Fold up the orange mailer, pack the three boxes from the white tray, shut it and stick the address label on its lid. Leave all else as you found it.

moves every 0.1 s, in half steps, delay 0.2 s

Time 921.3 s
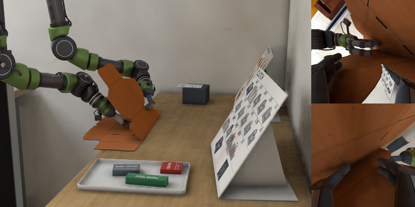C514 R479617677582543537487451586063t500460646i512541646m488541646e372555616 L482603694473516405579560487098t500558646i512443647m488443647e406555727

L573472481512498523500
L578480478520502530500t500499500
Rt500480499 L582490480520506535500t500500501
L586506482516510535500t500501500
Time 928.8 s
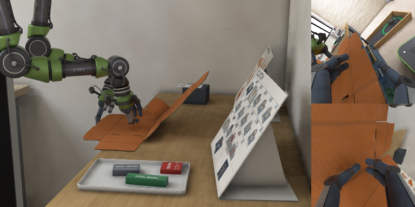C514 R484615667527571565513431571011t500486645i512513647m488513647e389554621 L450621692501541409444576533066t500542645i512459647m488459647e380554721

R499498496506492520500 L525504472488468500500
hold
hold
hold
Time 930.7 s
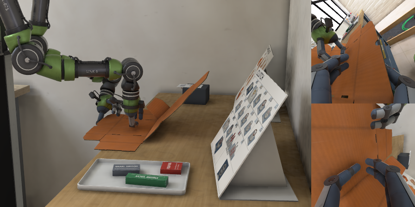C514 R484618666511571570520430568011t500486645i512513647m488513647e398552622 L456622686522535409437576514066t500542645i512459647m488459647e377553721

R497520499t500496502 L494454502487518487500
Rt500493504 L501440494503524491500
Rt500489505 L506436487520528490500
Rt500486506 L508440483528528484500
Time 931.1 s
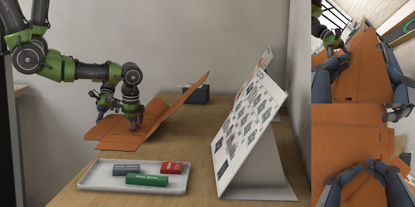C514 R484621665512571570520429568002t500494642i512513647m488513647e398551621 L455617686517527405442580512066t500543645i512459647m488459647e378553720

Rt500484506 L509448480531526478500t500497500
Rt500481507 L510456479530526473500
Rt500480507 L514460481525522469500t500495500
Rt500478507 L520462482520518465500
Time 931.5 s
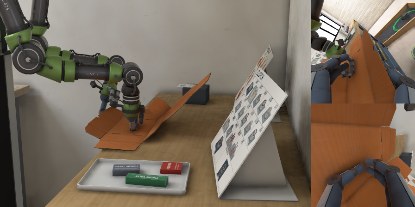C514 R484621666512571570520430568001t500495642i512513647m488513647e398551622 L455608683506541409453582533069t500545645i512459647m488459647e376553723

Rt500477507 L533464485513508461500t500494500
Rt500475507 L548468486507500460500
Rt500474507 L561480487500488464500t500493500
Rt500473507 L568496487496478469500t500493500
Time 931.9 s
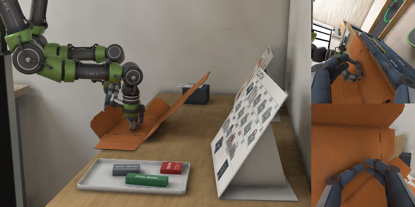C514 R484621666512570570520429568004t500493643i512513647m488513647e398551622 L459603681507550414473584546069t500545645i512459647m488459647e374552725

Rt500473507 L571514488495472477500t500493500
Rt500472507 L566526488496472483500t500493500
Rt500471506 L549524492498480489500
Rt500470506 L526514495
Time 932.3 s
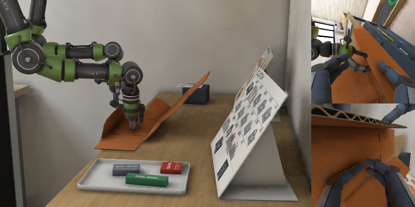C514 R484620666512570570519429568005t500491644i512513647m488513647e399551622 L468602679522547415482588544065t500542645i512459647m488459647e374552726

Rt500470506 L489494502501504502500t500500501
Rt500469506 L464478507503516508500t500503501
Rt500468506 L442476509503526515500t500504501
L433486510504528521500t500505500
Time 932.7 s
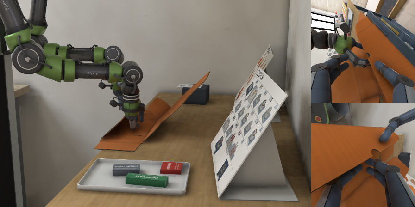C514 R484620666512570570519429568006t500490644i512513647m488513647e399551622 L473603678529546416483589542060t500536646i512459647m488459647e374552726

Rt500467505 L433504510502524529500t500505500
Rt500466505 L439516513501516535500t500505499
Rt500465505 L454526513496506538500
Rt500466505 L469528511492496536500t500501500
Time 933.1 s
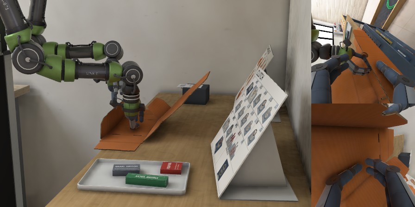C514 R484620666512570570519429568007t500489645i512513647m488513647e399551622 L462601680512550414478586547064t500541646i512459647m488459647e374552725

Rt500466505 L484522505493494526500
Lt500499500
Rt500466505
hold
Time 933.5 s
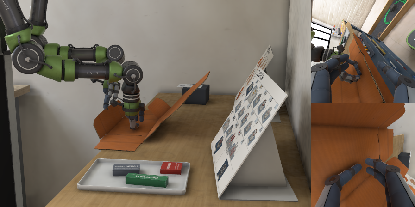C514 R484619666512570570519429568008t500488645i512513647m488513647e399551622 L456605682504548412463582543066t500543646i512459647m488459647e376553724

hold
Rt500465505
hold
L503502498
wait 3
L514506541508504497500
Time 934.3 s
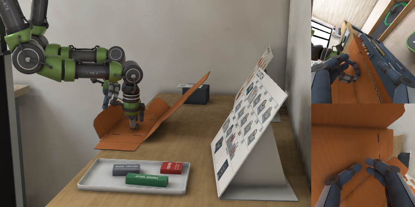C514 R484619666512570570519429568008t500488645i512513647m488513647e399551622 L456606682503548412462582543066t500542645i512459647m488459647e376553724

L526512581516506495500
L534520614512506485500
L532526622504504476500
L528526613496496469500
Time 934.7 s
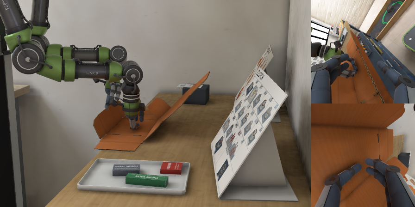C514 R484619666512570570519429568009t500488645i512513647m488513647e399551622 L459607692503552415465581548066t500542645i512459647m488459647e379554722

L525520594496490464500
L535502558499496465500
L549484523504508469500
L556472495505522475500
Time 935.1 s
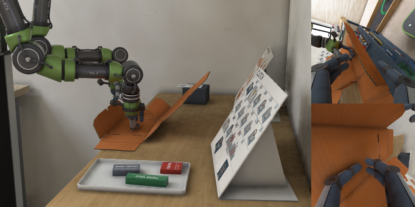C514 R484619666512570570519429568009t500488645i512513647m488513647e399551622 L464610708514549414480587546066t500542645i512459647m488459647e381554718

L551472476505532478500
L542474466501536480500
L533478459499540479500
L524484453494540480500
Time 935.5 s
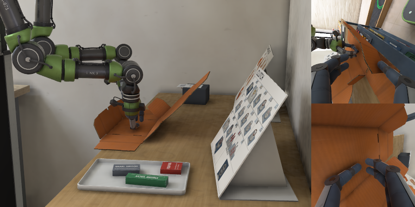C514 R484619666512570570519429568009t500487645i512513647m488513647e399551622 L472606707508549413499587549067t500543645i512459647m488459647e387555721

L519490449490540480500
L509500444486538483500t500498500
L500506441483538485500
L489516438482534490500
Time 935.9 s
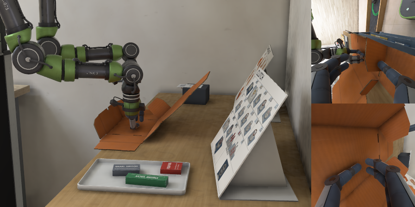C514 R484619666512570570519429568009t500487645i512513647m488513647e399551622 L475604699493545411520588543066t500543645i512459647m488459647e392555723

L479522438482532498500
L465530442487524506500
L458530451493516514500
L467524467499508513500
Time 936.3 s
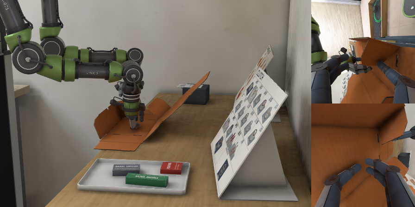C514 R484619666512570570519429568009t500488645i512513647m488513647e398551622 L472607689477536410529591529065t500542645i512459647m488459647e396555724

L485510484
L513492508501498494500t500500501
L533478529501492487500
L541472545506484487500
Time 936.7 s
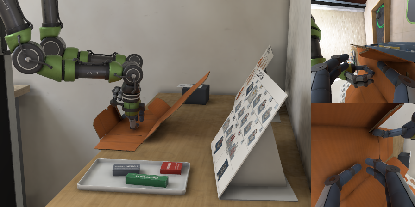C514 R484619666512570570519429568009t500487645i512513647m488513647e399551622 L468609685472534410526593528065t500541645i512459647m488459647e395555724

L537472553512476492500
L526478555516470502500t500501500
L515484552517468508500
L506492549515468512500t500500499
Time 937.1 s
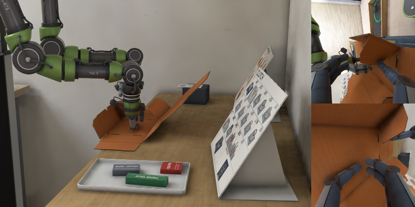C514 R484619666512570570519429568009t500487645i512513647m488513647e398551622 L474605694485540410528589535065t500542646i512459647m488459647e394555724

L501496545513470513500t500500499
L498500530509478511500
hold
hold
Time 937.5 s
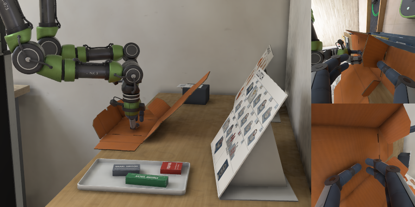C514 R484619666512570570519429568009t500487645i512513647m488513647e399551622 L475604701496546411516588545065t500542645i512459647m488459647e392555723

L502500499
hold
hold
L493506507490490507500
L484514515483480514500
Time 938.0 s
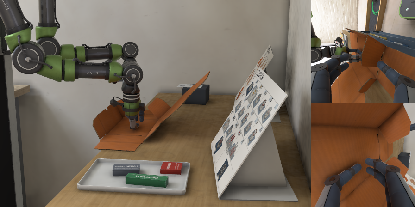C514 R484619666512570570519429568009t500487645i512513647m488513647e399551622 L475604702498548412513587547066t500542645i512459647m488459647e391555722

L476520522477472520500
L473522525475472521500
L470522524474472522500
L469528525474472522500
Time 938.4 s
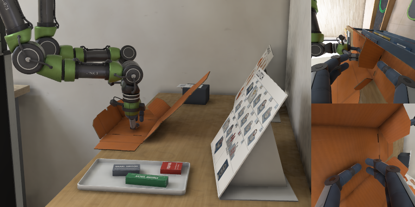C514 R484619666512570570519429568009t500487645i512513647m488513647e399551622 L472606705506538408499593538066t500542645i512459647m488459647e389555721

L468544528475472516500
L467562533475472509500
L470584538478472495500
L474598541481474481500
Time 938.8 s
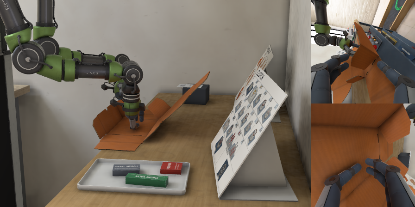C514 R484619666512570570519429568009t500487645i512513647m488513647e399551622 L467612710518524405485596522066t500542645i512459647m488459647e388555719

L480610542485474474500
L484612541488472474500
L494606535491466487500
L506590524490464499500
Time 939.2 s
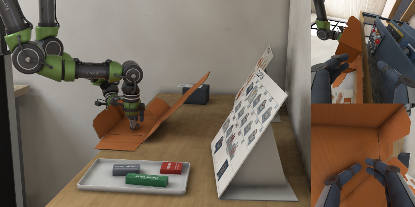C514 R484619666512570570519429568009t500487645i512513647m488513647e399551622 L463626716533512406493599510066t500542645i512459647m488459647e391555719

L530560506483466504500
L555528488477472498500
L563500480478484488500
L561482480481496481500
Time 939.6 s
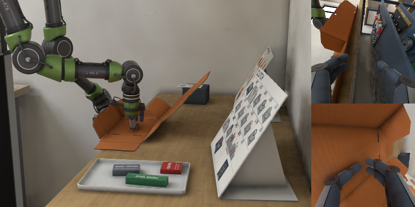C514 R484619666512570570519429568009t500487645i512513647m488513647e399551622 L467640720552501415496600498066t500542645i512459647m488459647e402555729

L545472488491510475500
L532464494500522474500
L519462497504532476500
L514458496505536482500m500499500
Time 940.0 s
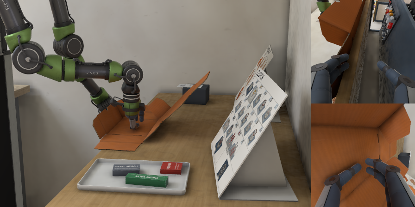C514 R484619666512570570519429568009t500487645i512513647m488513647e399551622 L475637718551488415506599490065t500542645i512459647m488460647e409554735

L509454492505536497500
L505452485507534510500
L497454481509526525500
L492458477510520534500
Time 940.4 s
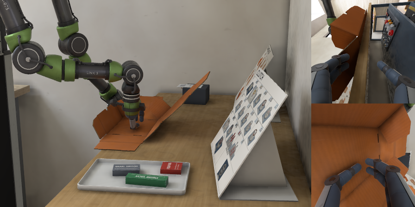C514 R484619666512570570519429568009t500487645i512513647m488513647e398551622 L477630717533487406513599491065t500542645i512460647m488459647e414553738

L489462476512514540500
L489466476513510542500i500496500
L491470475510512541500i500495500
L490472473509514539500
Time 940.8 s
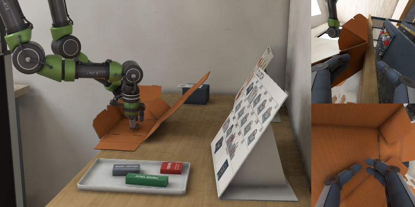C514 R484619666512570570519429568009t500487645i512513647m488513647e398551622 L475623714523498403493600496064t500542645i512462646m488459647e408554731

L493476474506520539500i500494501
L493478471505524537500i500494501
L498480471503528534500
L496484469502530532500
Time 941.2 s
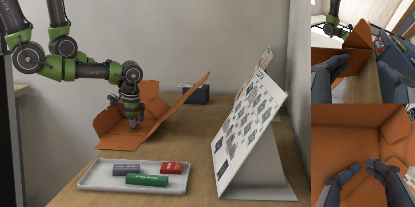C514 R484619666512570570519429568009t500487645i512513647m488513647e399551622 L473618710512508401468595504065t500542645i512459647m488459647e406555729

L498486468502532532500
L498488463502528532500
L494488458498518534500
L492492458497506533500i500498500
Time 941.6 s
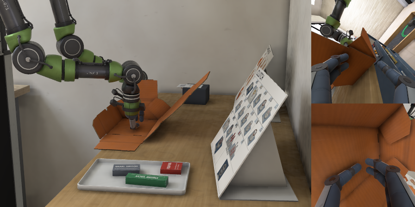C514 R484619666512570570519429568009t500487645i512513647m488513647e399551622 L472616705495509401454588511066t500542645i512458647m488459647e412554730

L492498481499490517500
L496504512504480495500i500499500
L498508534506470480500
L498510542509468473500i500501500
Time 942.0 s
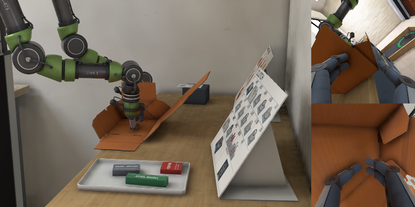C514 R484619666512570570520429568009t500487645i512513647m488513647e398551622 L471615701493508401442581510067t500542645i512456647m488459647e414553730

L493514545512468471500i500502500
L489518545516470470500i500503500
L481524548522470471500
L472528552526474474500i500503499
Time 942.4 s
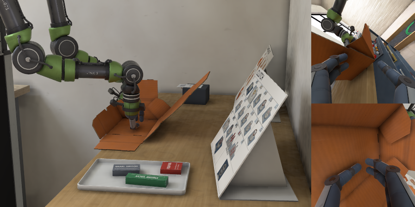C514 R484619666512570570519429568009t500487645i512513647m488513647e399551622 L470617709513513402455589506067t500542645i512456647m488459647e403555727

L451532556529476479500
L438530555531480482500i500502500
L447522539524486489500
Li500500501
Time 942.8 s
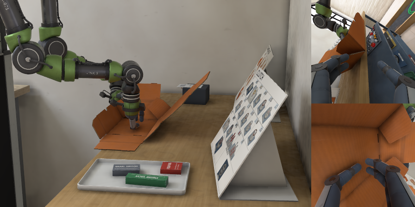C514 R484619666512570570519429568009t500487645i512513647m488513647e399551622 L464622718529525408466593514066t500542645i512459646m488459647e392555720

hold
Li500499500
hold
L501500497
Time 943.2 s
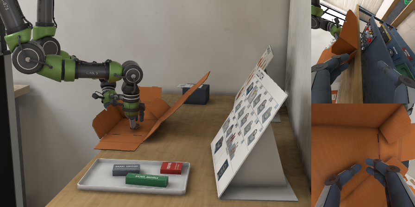C514 R484619666512570570519429568009t500487645i512513647m488513647e399551622 L460624721533530410468593519066t500542645i512459647m488459647e389555717

L496478498t500491500i500509500m500508500
L488436500t500488500i500512500m500512500
L496408493500496507500t500488500i500512500m500512500
L516408477497492521500t500488500i500512500m500512500
L543420456496486531500t500488500i500512500m500512500
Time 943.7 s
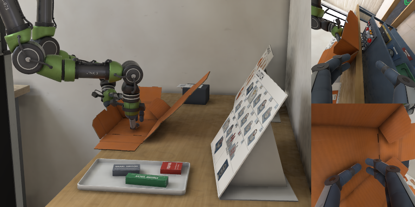C514 R484619666512570570519429568009t500487645i512513647m488513647e399551622 L459621721533530410467593519054t500536645i512465647m488464647e387554716

L563428443498482534500t500488500i500512500m500512500
L573428436502476532500t500498499i500503499m500503499
L575430432504472528500t500490497i500508498m500508498
L569438434505466526500t500499500i500502500m500501500
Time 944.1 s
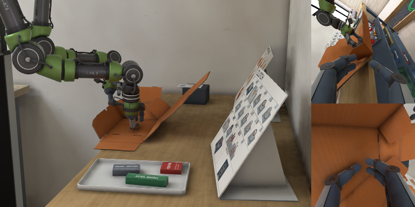C514 R484619666512570570519429568009t500487645i512513647m488513647e399551622 L466605715535535413451586515023t500520645i512480647m488480647e383554716

L558452439505464526500t500491497i500508498m500507498
L544468447505464526500t500501502i500501501m500501501
L533480455504464528500t500497499i500503499m500503499
L525492458505464530500t500491497i500507498m500507498
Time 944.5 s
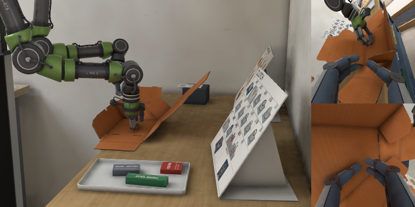C514 R484619666512570570519429568009t500487645i512513647m488513647e399551622 L476596706543543421438578509016t500516644i512484646m488483646e382554719

L523500459508466531500t500500501i500501500m500501500
L522510457512468530500t500497499i500503499m500503499
L522518457519472529500t500507503i500495502m500496502
L520530454525480527500
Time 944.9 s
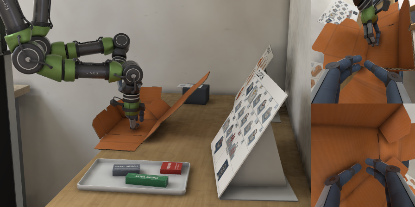C514 R484619666512570570519429568009t500487645i512513647m488513647e399551622 L481594698550555433424565496006t500511643i512489645m488488645e382554722

L521542451533490521500
L519550452536502515500
L518552458538514507500
L515552461537522502500
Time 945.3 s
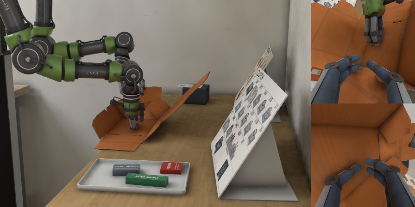C514 R484619666512570570519429568009t500487645i512513647m488513647e399551622 L484598692549569446417555495014t500516645i512485646m488485646e386555724

L514552462538526499500
L513552465537528502500
L512550466537528505500
L509546473530522509500
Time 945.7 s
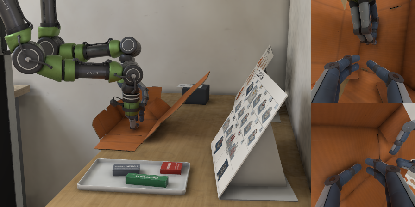C514 R484619666512570570519429568009t500487645i512513647m488513647e399551622 L486607685542581458416552514015t500517645i512485646m488485646e394555725

L505546482
L503540493
L501534497503502501500
L500524500
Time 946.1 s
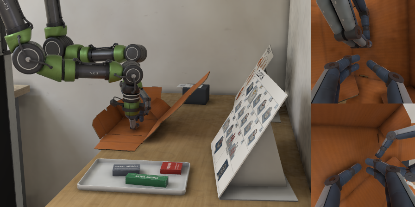C514 R484619666512570570519429568009t500488645i512513647m488513647e398551622 L488616681534588468417544534015t500517645i512484646m488484646e402555722

L502520499
L502518499
Lt500504502
Lt500506503
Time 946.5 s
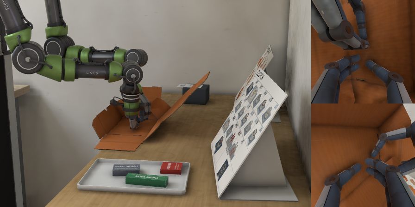C514 R484619667513570570519429568009t500487645i512513647m488513647e399551622 L487620681534589469417544535011t500513643i512484646m488484646e403555722

Lt500508504
Lt500509504
Lt500510504
R494520494t500462504i500504500m500504500 Lt500511504
R492496491t500454501i500512500m500512500 Lt500512505
R491464487t500449500i500520500m500520500 Lt500513505
R488432470t500445496i500523500m500523500 Lt500514505
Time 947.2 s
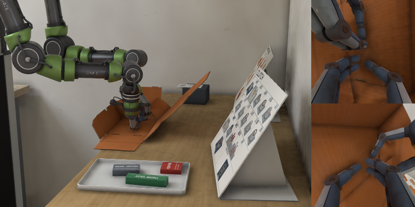C514 R484619667513570570519429568012t500486645i512515647m488515647e399551622 L487620681534589469417544536010t500512643i512484646m488484646e403555722

R489416450498498501500t500453494i500518500m500518500 Lt500514505
R502436415498488494500 Lt500515505
R517466386497478485500t500500499 Lt500515505
R527496366494476483500t500522503 Lt500516505
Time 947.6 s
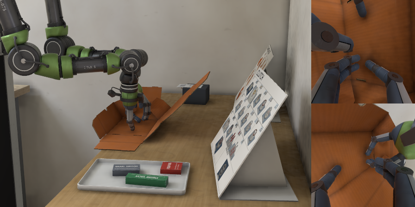C514 R483607660512571570518429569091t500430642i512539647m488539647e395553620 L487620681533589469417543536012t500514644i512484646m488484646e403555722

R530508359492482484500t500527504 Lt500516505
R531516356489496490500t500520502 Lt500516505
R534518361490506495500 Lt500517505
R539522387495500489500
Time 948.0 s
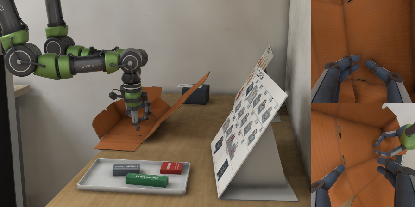C514 R488607637510572568504431572070t500454645i512540647m488540647e397552615 L488619681533589469417543536013t500515645i512484646m488484646e403555722

R544524417504488481500t500502500 Lt500517505
R541522457513476475500 Lt500518505
R535518487520468475500
R524512511524466478500 Lt500518505
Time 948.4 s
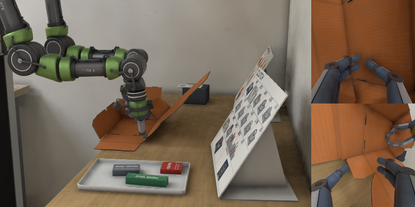C514 R493610622514571569498431572066t500457645i512540647m488540647e400551612 L488619681534589469417543536013t500515645i512484646m488484646e403555722

R517510522529466481500 L500520500
R511510528532468484500 Lt500519505
R505508530532472487500
R485494521525482491500
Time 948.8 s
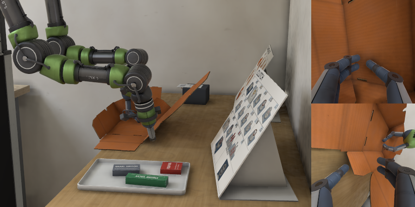C514 R497612623507559580476423559065t500458645i512540647m488540647e406549609 L488619681534589469417543536014t500515645i512484646m488484646e403555722

R465474513516494495500 Lt500520505
R452460514506508498500
R447454525503518501500 Lt500520505
R452458540505526504500
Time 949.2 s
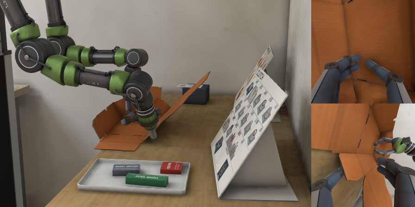C514 R494610627502548588467417545065t500458645i512540647m488540647e408548607 L488619681533589469417543536014t500516645i512484646m488484646e403555722

R460462552506532506500 Lt500521505
R474472562509536511500
R484482567512538511500t500502500
R496494567516538514500
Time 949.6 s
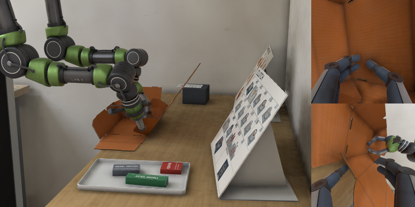C514 R487602634516546587477416548067t500456645i512540647m488540647e390554612 L488619681534589469417544536014t500516645i512484646m488484646e403555722

R505504563518538512500t500503500 Lt500521505
R515516560520538513500
R522526555519536511500 Lt500522504
R533534550517530508500
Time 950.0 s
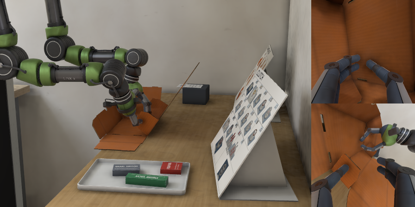C514 R487602645533540586494410544065t500458645i512540647m488540647e383555615 L488619681534589469417544536014t500516645i512484646m488484646e403555722

R538538544512524504500
R531530530506516501500
R516514514 Lt500522505
R491490489497494499500t500499501
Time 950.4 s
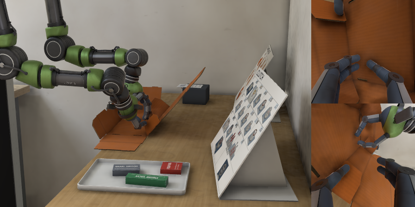C514 R492607653544534583503407537064t500460645i512540647m488540647e384554616 L488619681534589469417544536015t500517645i512484646m488484646e404555722

R470470469494484499500
R464464456488474496500t500498500
R470468450484468494500
R481478448482464490500
